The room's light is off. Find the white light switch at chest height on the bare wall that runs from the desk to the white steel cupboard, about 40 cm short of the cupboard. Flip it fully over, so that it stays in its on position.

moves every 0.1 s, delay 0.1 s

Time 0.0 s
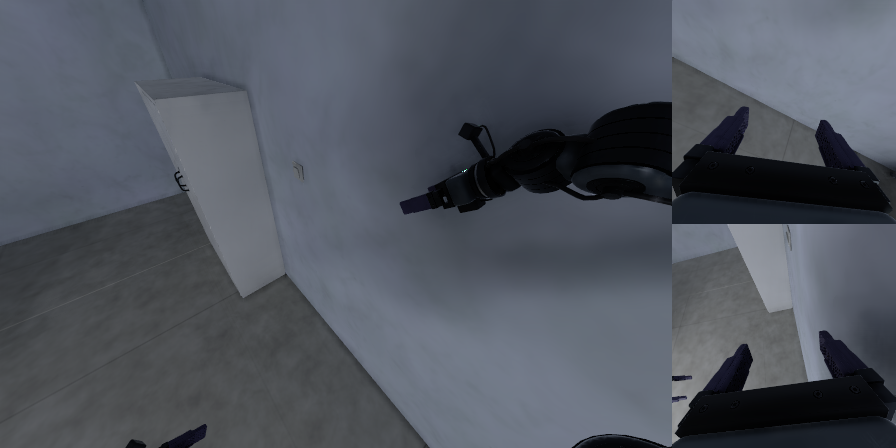C538 R542565357452565558578501563094e628521261 L429670270563555555576474440094e400622159

hold
B502501500
B507502501
B514504502
B522506504
B529508505
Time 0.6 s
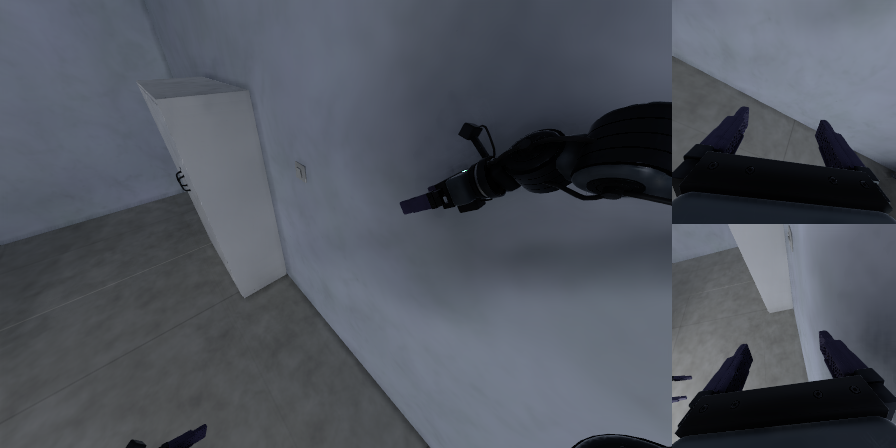C538 R542565357452565558577501563094e629521261 L430671270563555555576474440094e401622158

B535510505
B541512506
B546514507
B551516508
B555517508
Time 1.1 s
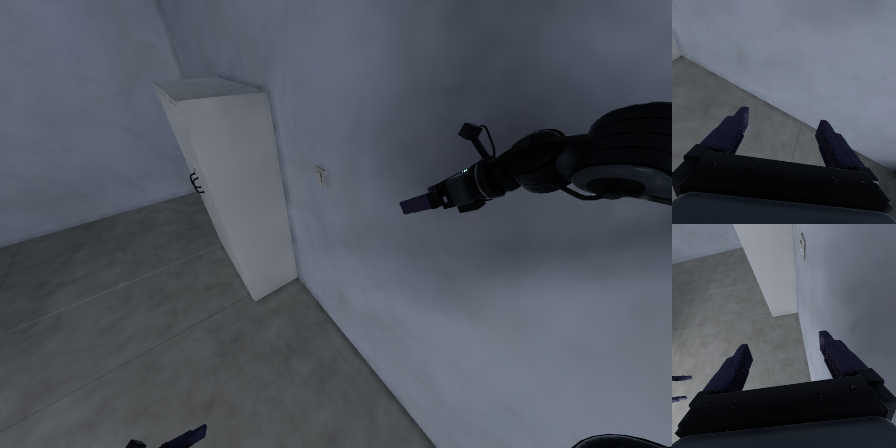C538 R542565357452565558577501563094e631521260 L430671270563555555576474440094e403622158

B559517509
B562518510
B564519510
B566520510
B567521510
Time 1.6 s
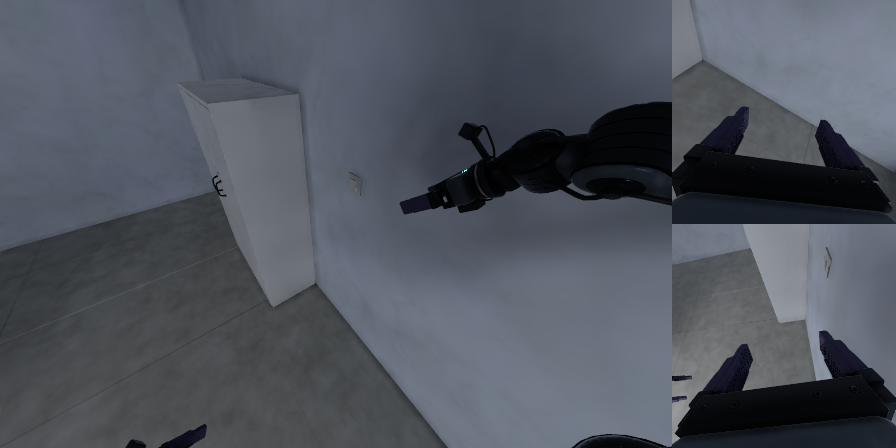C538 R542565357452565558577501563094e632521259 L429670270563555555576474440094e403622157

B567520510
B566520510
B565519510
B562519510
B559518509
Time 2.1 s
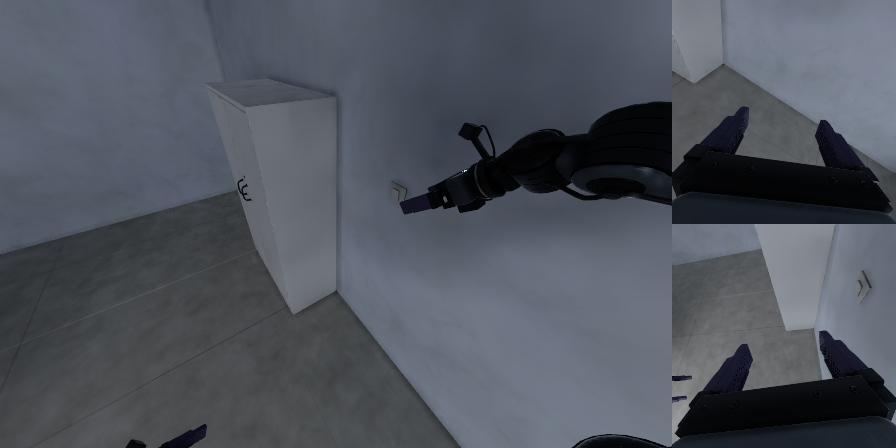C538 R542565357452565558578501563094e632521259 L429670270563555555576474440094e403622157

B556517508
B552515508
B547514507
B541512506
B535510506
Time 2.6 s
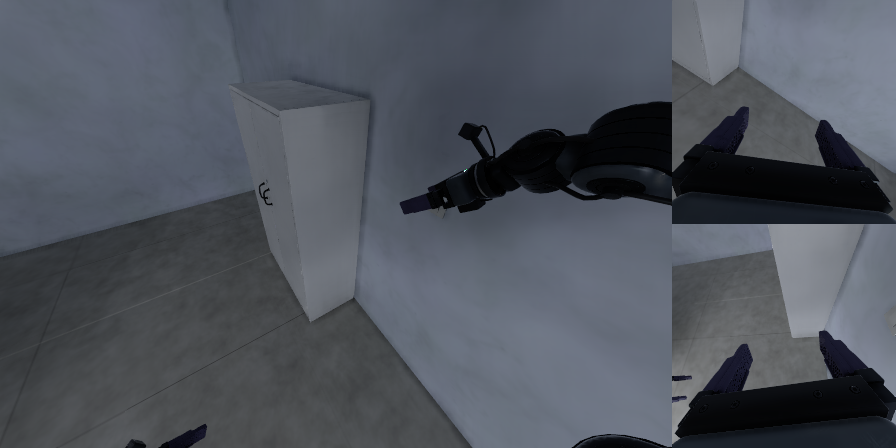C538 R542565358452565558578501563094e631521260 L429670270563555555576474440094e402622158

B528509505
B514508503
B503506502
B499504502
hold
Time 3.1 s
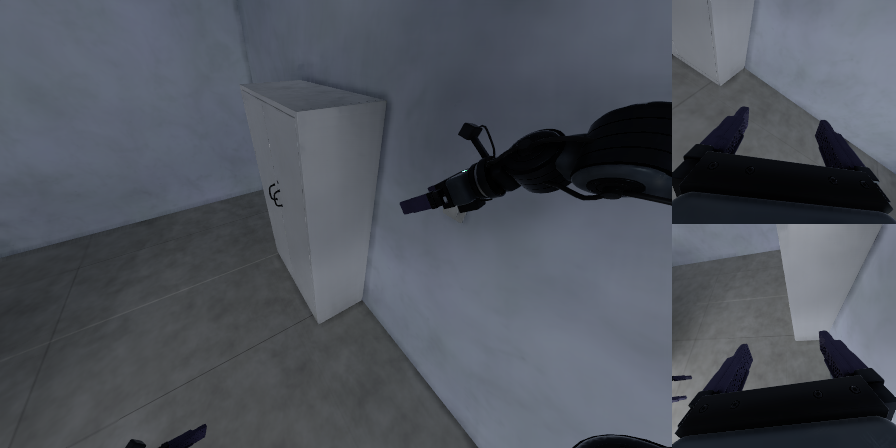C538 R542565357452565558578501563094e628521262 L430671269563555555576474440094e400622160

hold
hold
hold
hold
hold
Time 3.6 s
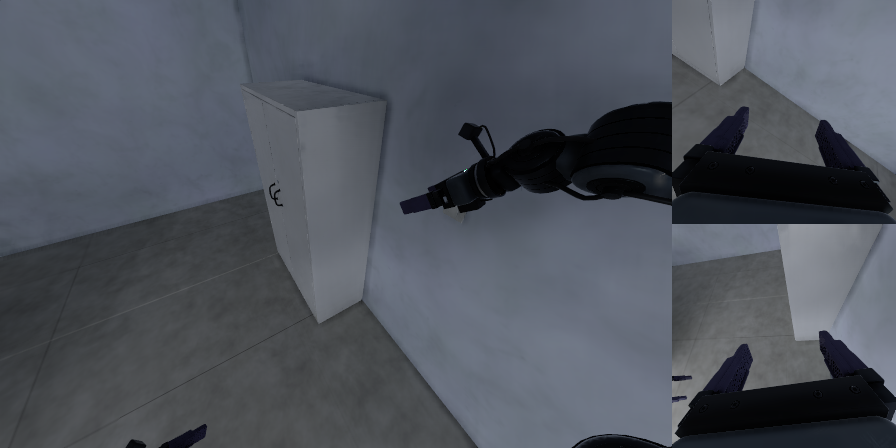C538 R542565357452565558578501563094e628521261 L429670270563555555576474440094e400622159

R505507508501505500460e502506508
R510515518501510500460e503511517
R513522525502514500460e499507520
R517526530502517500500
R519527531502518500460
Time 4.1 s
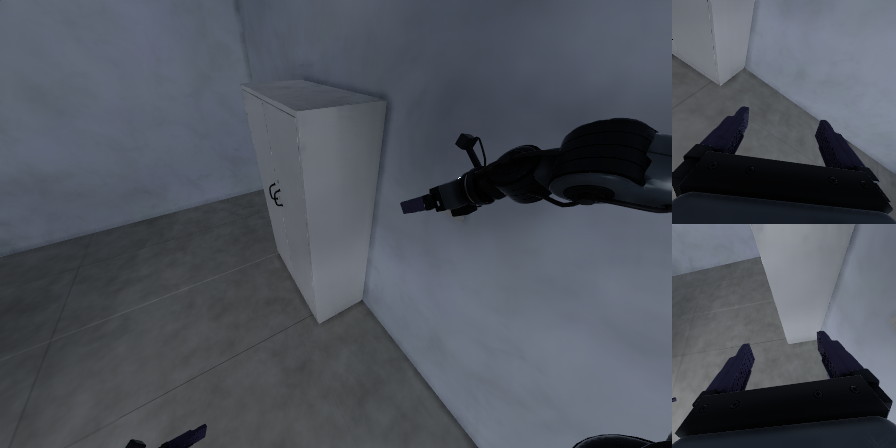C538 R547572366462564567587500550081e629524267 L429670270563555555576474440094e400622159

R520528531503519500460
R521527531503519499460
R521526531503518499460
R521525531503518500469
R522525531503519500500
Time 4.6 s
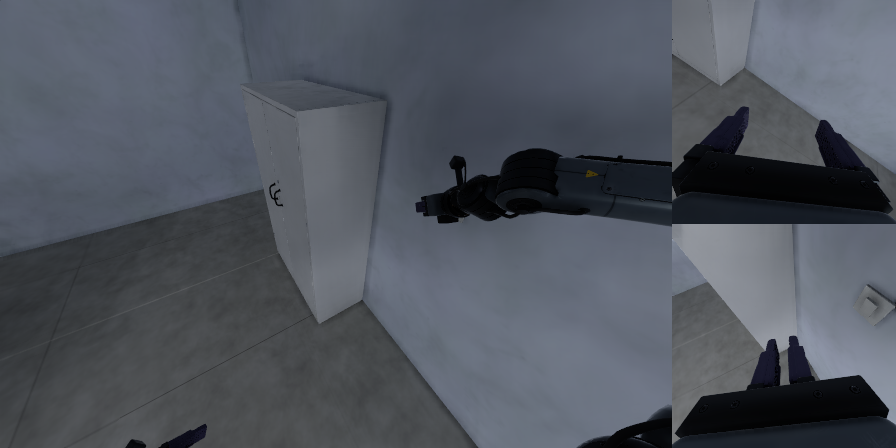C538 R558587383488561579599498517009e622524281 L429670270563555555576474440094e400622159

R524525531503519500500
R524524530503519500500e478506531
R525523530503519500500e476506530
R526522530503518500500
R528520529502518500500
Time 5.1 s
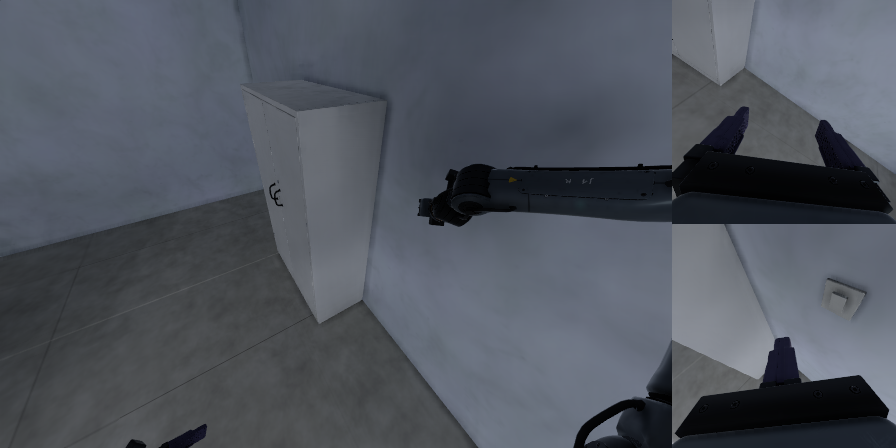C538 R571600401517557581598498481000e612528298 L429670270563555555576474440094e400622159

R529518528502519500500
R528515526503518500500
R527512523503515500500
R523508518502512500500
R517504512501509500500
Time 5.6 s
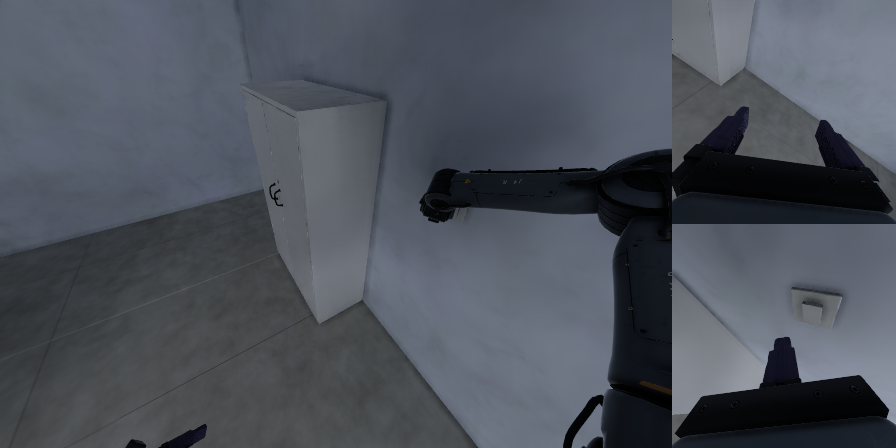C538 R587609415541553574587500451000e599534312 L429670270563555555576474440094e400622159

R508501506
R502501502500501499500
hold
R500500500
R501500500
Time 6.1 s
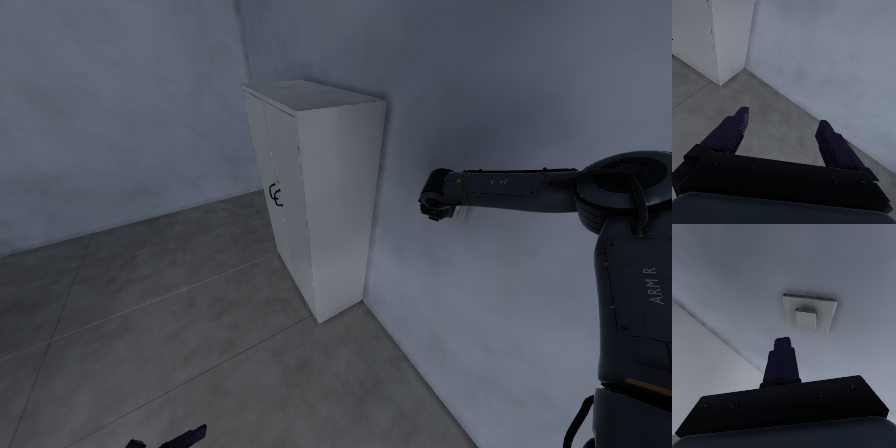C538 R590610417546553571584500446000e595536315 L429670270563555555576474440094e400622159

R506502501
R511505501
R514506502
R514506503
R513505504
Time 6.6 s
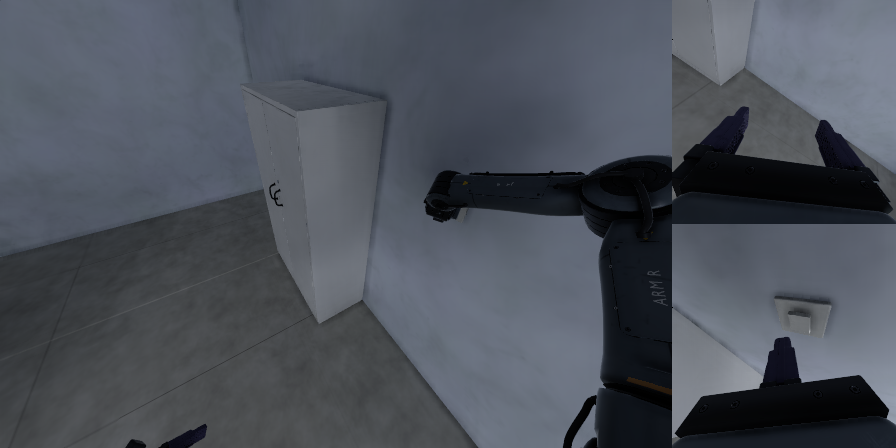C538 R595612418546553571584500446000e597537314 L429670270563555555576474440094e400622159

R514505505
R513504506
R511502506
R510502505
R509502505
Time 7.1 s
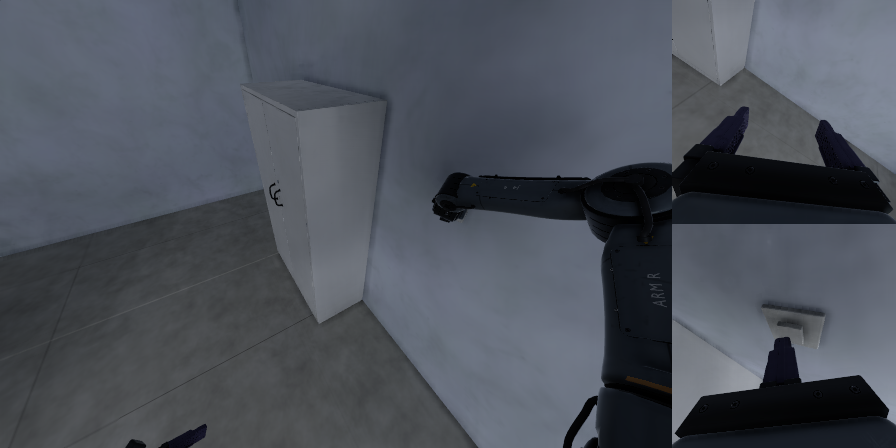C538 R602614421546553571584499446000e600540314 L429670270563555555576474440094e400622159

R507502505
R506501504
R505500504
R504500503
R504500503
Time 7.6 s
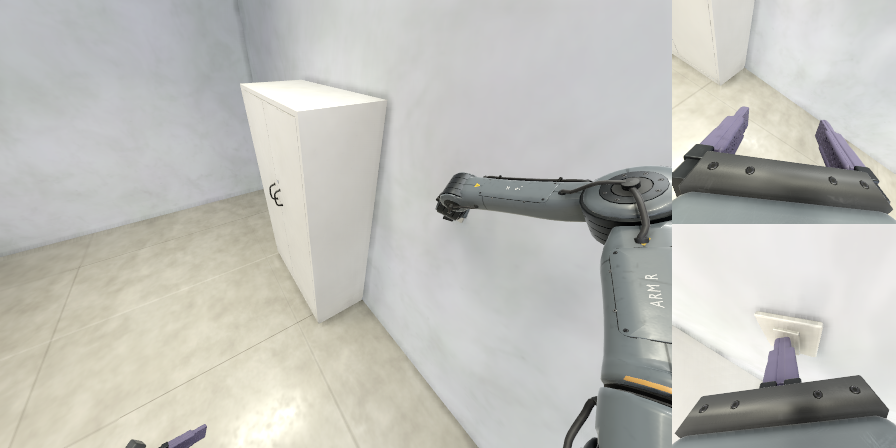C538 R605615423546553571584500446000e601541314 L429670270563555555576474440094e400622159

hold
hold
R493498495500501500540
R483497486500501500540
R473497476500500500540
R468499468500500500540
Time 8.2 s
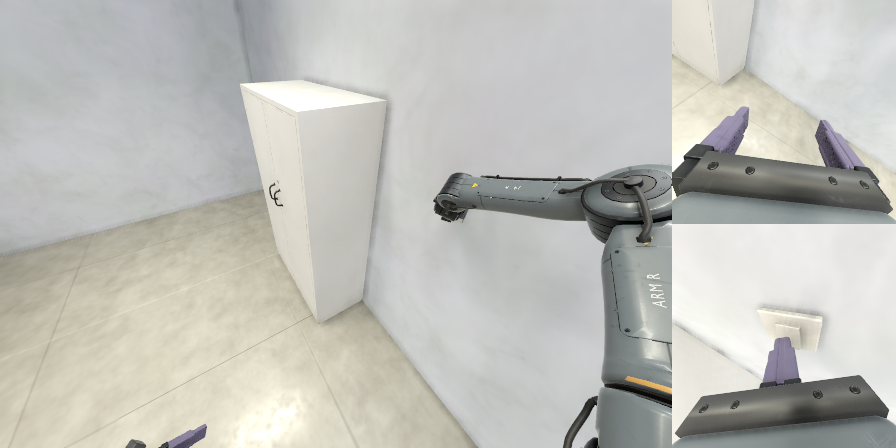C538 R602614420547553571584500445000e600540314 L429670270563555555576474440094e400622159

R467500465500500500540
R469500466500500500540e492488498
R476500473500500500540
R484501480500500500540
R492501490499500500540
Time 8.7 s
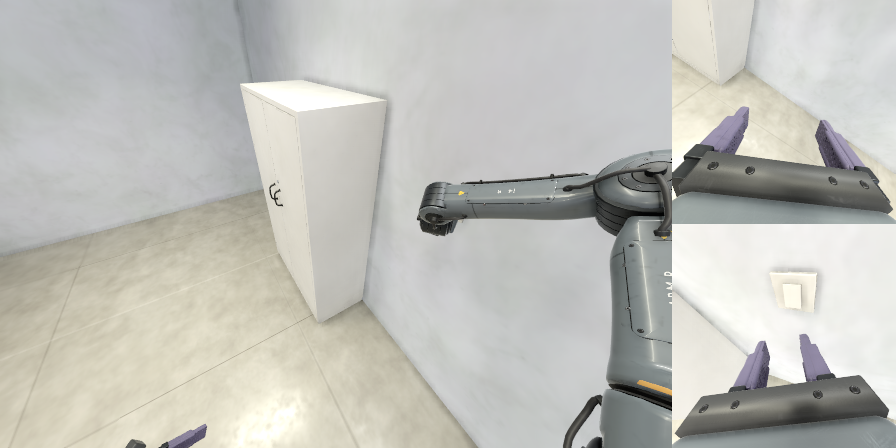C538 R586614403546552572584500446051e598535312 L429670270563555555576474440094e400622159

R498500497499500500529
R500500500
hold
hold
hold
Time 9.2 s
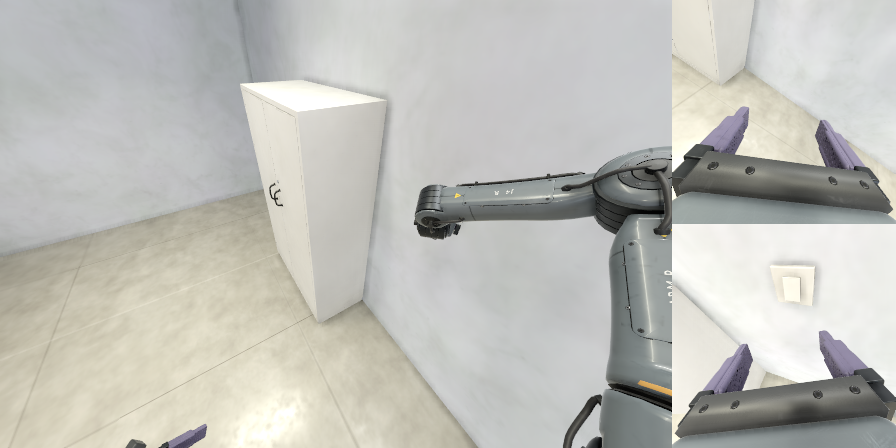C538 R583614400546553571584500446094e597534312 L429670270563555555576474440094e400622159

hold
hold
hold
hold
hold
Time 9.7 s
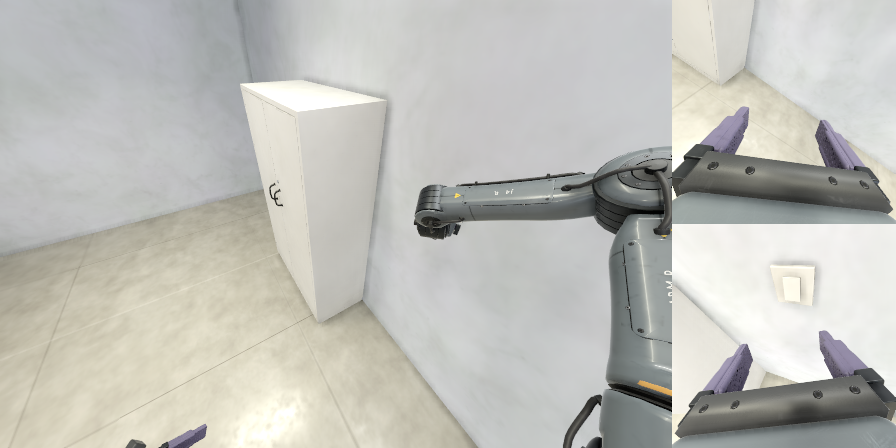C538 R583614400546553571584500446094e597534312 L429670270563555555576474440094e400622159

done
